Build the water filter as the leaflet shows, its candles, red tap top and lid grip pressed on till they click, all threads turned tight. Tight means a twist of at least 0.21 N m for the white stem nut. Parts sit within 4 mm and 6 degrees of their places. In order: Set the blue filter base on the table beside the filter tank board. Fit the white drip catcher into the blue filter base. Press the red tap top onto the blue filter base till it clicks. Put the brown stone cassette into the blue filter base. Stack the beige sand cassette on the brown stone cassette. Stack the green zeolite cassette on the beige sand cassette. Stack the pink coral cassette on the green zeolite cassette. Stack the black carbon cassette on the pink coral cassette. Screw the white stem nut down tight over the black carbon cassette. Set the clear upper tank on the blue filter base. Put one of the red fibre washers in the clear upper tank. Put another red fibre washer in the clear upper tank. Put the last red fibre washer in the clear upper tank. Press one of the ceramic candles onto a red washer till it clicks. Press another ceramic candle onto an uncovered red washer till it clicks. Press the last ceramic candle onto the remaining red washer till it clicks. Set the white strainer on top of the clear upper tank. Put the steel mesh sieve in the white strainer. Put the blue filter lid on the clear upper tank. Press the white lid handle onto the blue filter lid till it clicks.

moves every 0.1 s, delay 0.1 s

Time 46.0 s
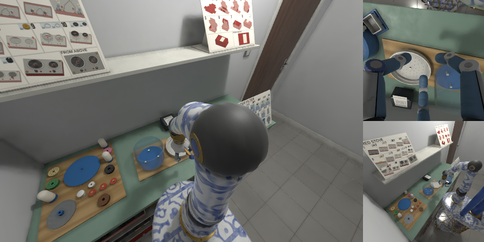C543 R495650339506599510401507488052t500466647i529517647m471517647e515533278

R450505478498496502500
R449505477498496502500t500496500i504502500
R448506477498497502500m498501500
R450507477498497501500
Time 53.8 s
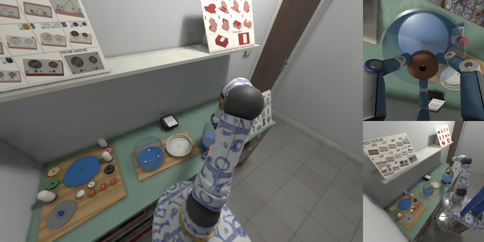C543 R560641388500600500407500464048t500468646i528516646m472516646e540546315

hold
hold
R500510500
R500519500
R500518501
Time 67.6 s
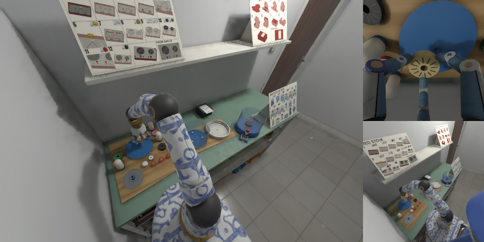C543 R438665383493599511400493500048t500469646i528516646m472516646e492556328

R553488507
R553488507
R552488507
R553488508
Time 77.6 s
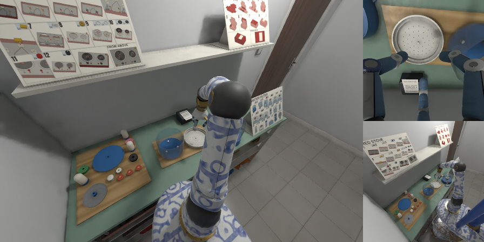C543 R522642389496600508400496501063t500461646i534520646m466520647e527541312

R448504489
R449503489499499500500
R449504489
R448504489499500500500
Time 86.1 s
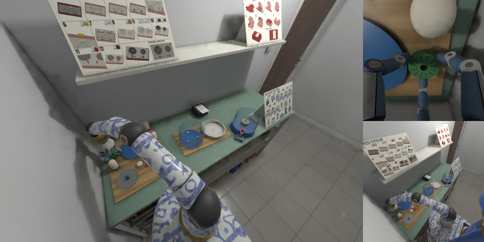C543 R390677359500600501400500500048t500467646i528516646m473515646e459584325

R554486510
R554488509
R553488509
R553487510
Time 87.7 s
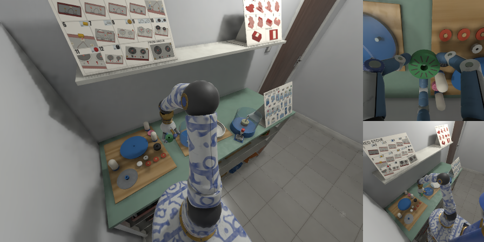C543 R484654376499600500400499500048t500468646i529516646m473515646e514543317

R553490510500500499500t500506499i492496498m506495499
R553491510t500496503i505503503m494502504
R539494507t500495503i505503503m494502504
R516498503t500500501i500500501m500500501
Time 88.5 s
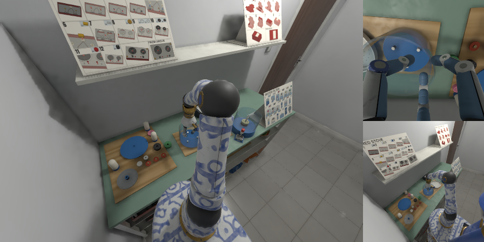C543 R511649381500600500400500500035t500473646i521512646m479513646e523542313

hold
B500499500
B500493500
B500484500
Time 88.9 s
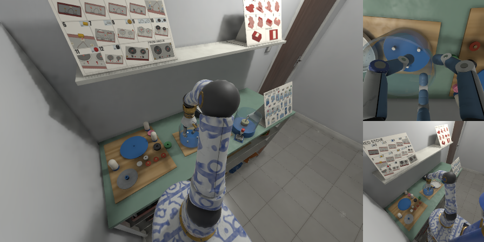C543 R512649381500600500400500500037t500473647i523513647m477513647e524542314

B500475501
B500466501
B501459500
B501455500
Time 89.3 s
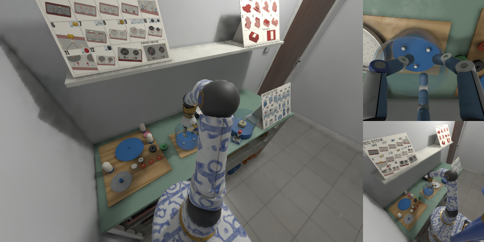C543 R511649381500600500400500500037t500473647i523513647m477513647e526542315

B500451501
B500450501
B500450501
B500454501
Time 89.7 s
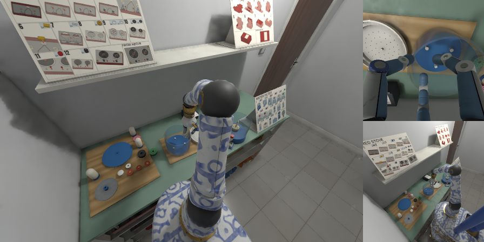C543 R511649381500600500400500500037t500473647i523513647m477513647e525542315

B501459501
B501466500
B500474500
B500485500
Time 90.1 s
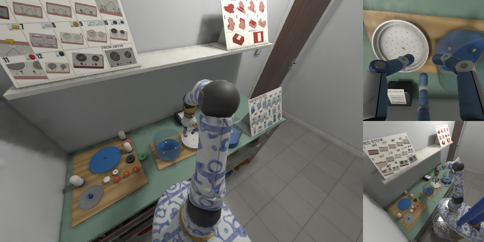C543 R511650381499600500400499500037t500473647i523513647m477513647e524542313

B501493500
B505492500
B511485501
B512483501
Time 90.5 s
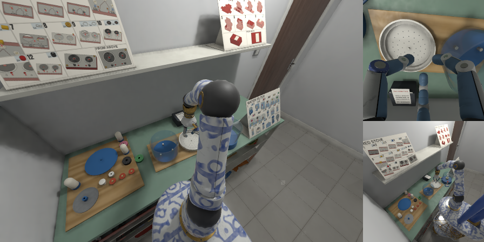C543 R512649381500600501400500500037t500473647i523513647m477513647e524542314

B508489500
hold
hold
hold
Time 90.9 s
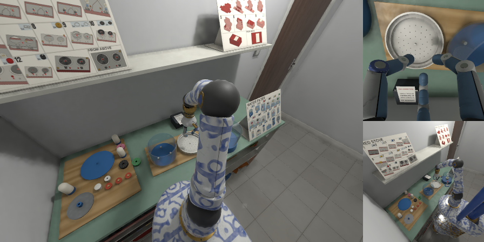C543 R511649381500600500400500500037t500473647i523513647m477513647e523542314

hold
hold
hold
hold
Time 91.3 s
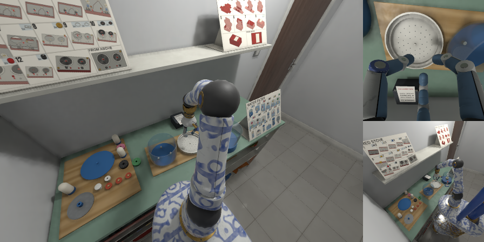C543 R511649381500600500400500500037t500473647i523513647m477513647e523542313

R487496495500497500500
R473491490501494500500t500498500i502501500m498501500
R462489486502491501500t500496500i504502500m496502500
R456490484502490501500t500498500i502501500m498501500
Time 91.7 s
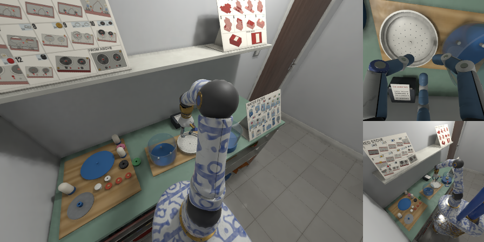C543 R505648379500600501400500495038t500472647i523513647m477513647e521541311

R453493483501489501500t500495500i505503500m495503500
R453496483501489501500t500499500i502501500m498501500
R454498483502489501500t500494500i506503500m494503500
R452499483502489501500t500499500i502501500m498501500
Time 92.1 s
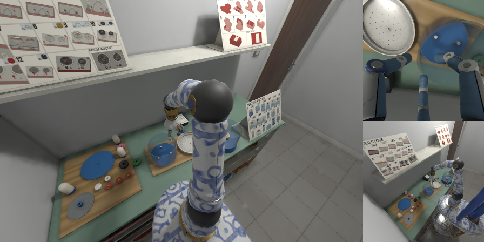C543 R485644371498600504402499479048t500468647i527516647m473516647e516539306

R451499483501489501500t500493500i506504500m494503500
R451500483502488501500m495503500
R451501482502488501500
R450501481502489500500
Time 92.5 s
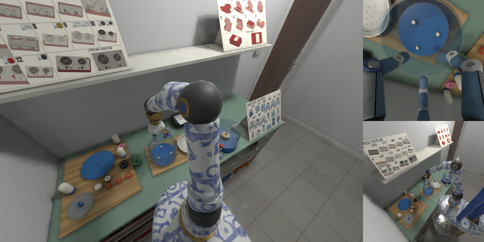C543 R461644363497600507408500460061t500461647i533519647m467519647e508539307

R451503482502489500500
R452508483502489501500
R458520485502490501500
R465533487502492501500
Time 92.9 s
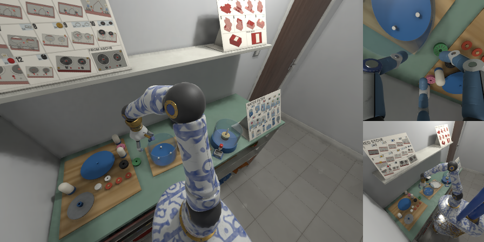C543 R439647355496600509416501445063t500461647i534520647m465520647e499543312

R473541490501494501500
R479543492501495501500
R484537494501496501500
R490526497501497501500
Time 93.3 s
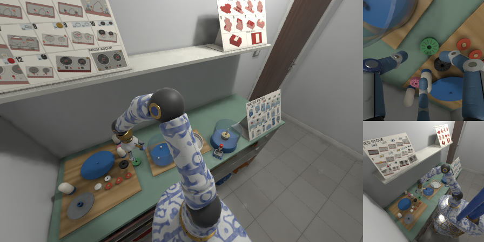C543 R428665350495599510422502438063t500461647i534520647m465520647e488552319

R496513499
hold
R501500500
hold
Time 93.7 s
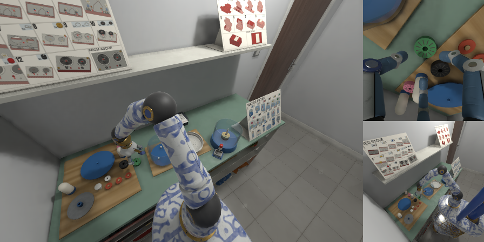C543 R426670350494599510423502436063t500461647i534520647m465520647e486553320

hold
hold
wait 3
R502511500
R503523499
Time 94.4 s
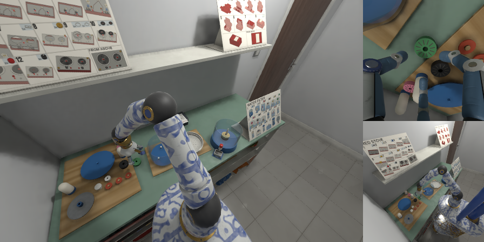C543 R426671350494599511423502436063t500461647i534520647m465520647e486553320

R502529499
R501529499t500504500i497498500m503499500
R500523500t500506500i495497500m508496500
R500515500m509495500
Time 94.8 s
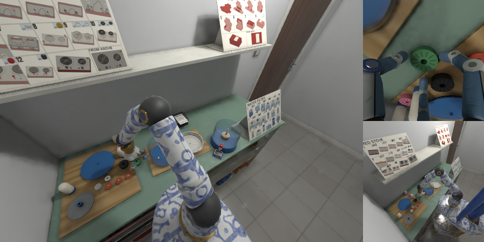C543 R427684350494599510423502436058t500464647i532519647m468519647e480560324

R501507500t500506500i495497500m505497500
Rt500503500i495497500m500499500
Rt500503499i495497499m504498499
Rt500507498i491495497m510495497
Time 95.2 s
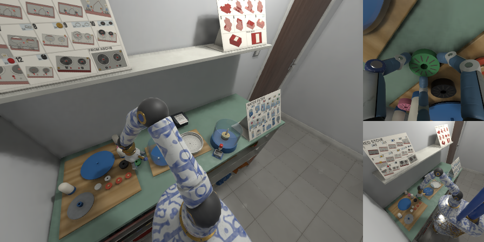C543 R427686350494599511423502436051t500467647i529517647m471517647e479561324

Rt500511496i487492494m515492494
Ri487492495
Rm513493495
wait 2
R500485500
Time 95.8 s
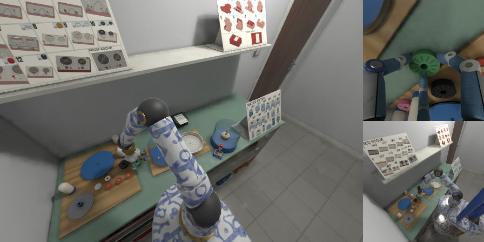C543 R427686350494599511423502436048t500468646i528517647m473515646e479561324

R501470500
R506458502
R511452503
R516450504
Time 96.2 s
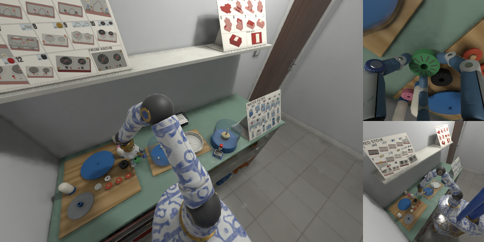C543 R428675350494599511423502436048t500468646i528517647m473515646e485554321

R520452505
R523453507
R527457508
R537467511t500509497m513494496
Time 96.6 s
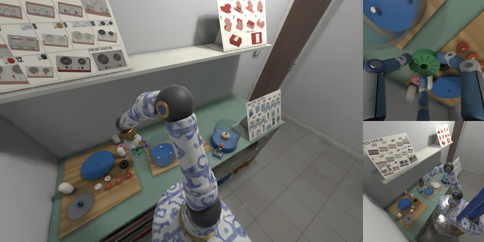C543 R436653352493599511423502436048t500468646i528517647m473515646e498544312

R545479513
R550488514
R551494514
R551496514
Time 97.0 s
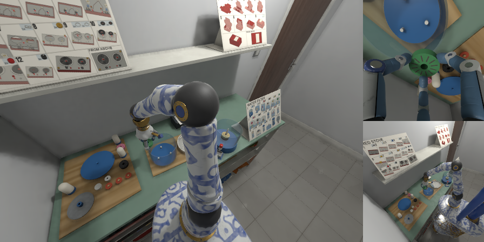C543 R458642358493599511423502436048t500468646i528517647m473516646e511537301

R551496514
R552496514
R551496514
R551496514
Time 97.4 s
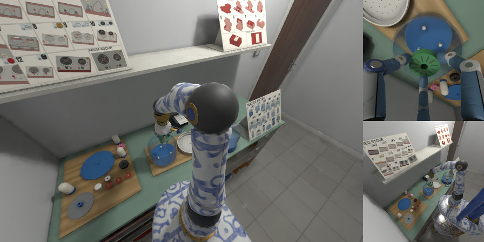C543 R481641365493599511423501436048t500468646i528517647m473516646e517535296

R551496514500501498500
R551496514
R552496515500500499500
R552496515
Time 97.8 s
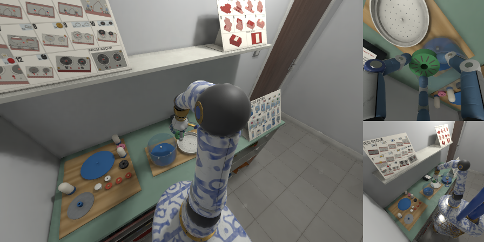C543 R500639370494599511423502436048t500468646i528517647m473516646e520535295

R550496514
R550496514m514495495
R551496513
R552496514e520506511
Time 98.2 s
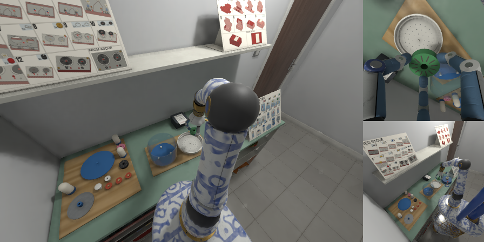C543 R526637377493599510423502436048t500468646i529517647m473516646e527537300

R550496514
R551496514
R551497514
R551498514i486493495m513494496
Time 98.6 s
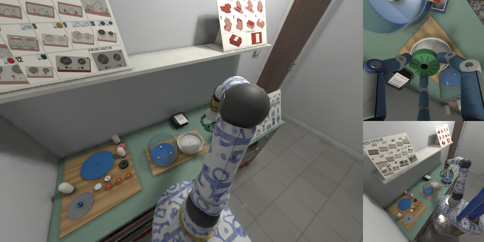C543 R549636384493599510423502436048t500468646i529517647m474516646e537540306

R551500514
R550506514
R546510513
R537510510
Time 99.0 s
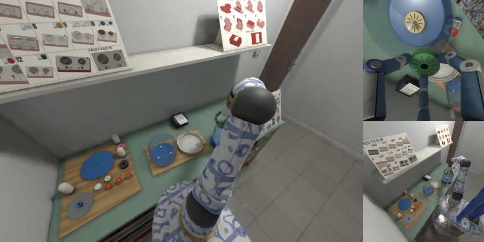C543 R569636389493599510423501436048t500468646i529517647m473516646e545546311

R525508507
R513505503
hold
hold
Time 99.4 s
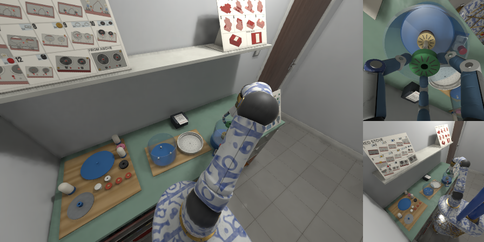C543 R581640392493599511423502436048t500468646i529517647m473516646e552551316

hold
hold
hold
R499509502
R499518503i485494495
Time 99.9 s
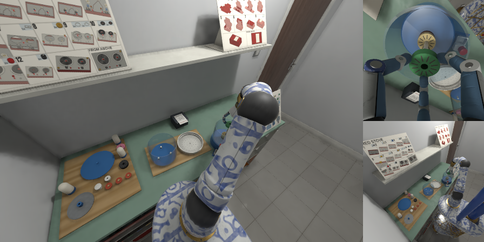C543 R581640392494599511423502436048t500468646i529517647m473516646e552551316

R500518502
R500514500
R500516499
R500520500
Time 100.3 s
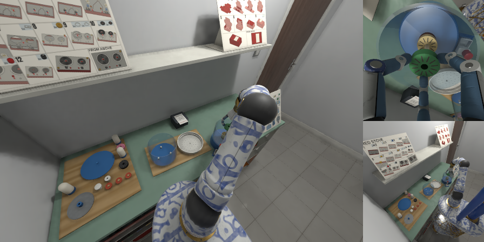C543 R581648393494599511423502436048t500469646i528518647m473516646e554554319

R500525500
R500528500
R500526500
R500520500
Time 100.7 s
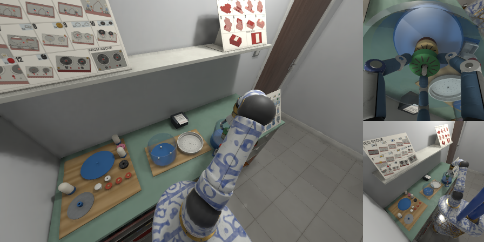C543 R581660393494599511423502436048t500469646i528518647m473516646e556558322

R500510500
hold
hold
R500500500t500506499i489494497m511496497
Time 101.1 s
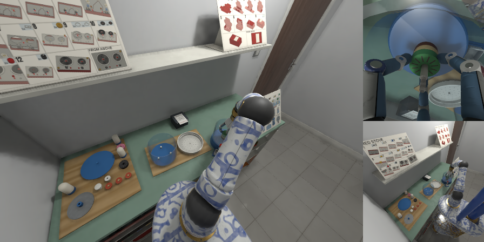C543 R581664393494599511423502436048t500469646i528518647m473516646e557559323

R500501500t500502500i496498499m504499499
Rt500499500i501500500m499500500
Ri501501500m499501500
Rt500498499i501501500m498501500
Rt500498500i502501500m498501500
